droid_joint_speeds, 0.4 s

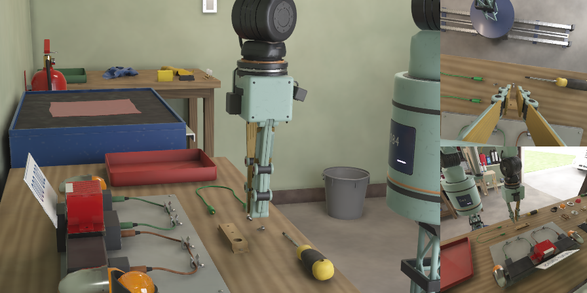R joints -30 45 121 -2 13 32, 594 327 56, 2 0 -100, -1 100 0, 17. Torso joints 265. Camera 909 1420 434, -21 -95 -23, -98 22 0

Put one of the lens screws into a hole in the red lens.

[-0.02, 0.00, 0.06, -0.02, -0.07, 0.03, 0.91, 0.000]
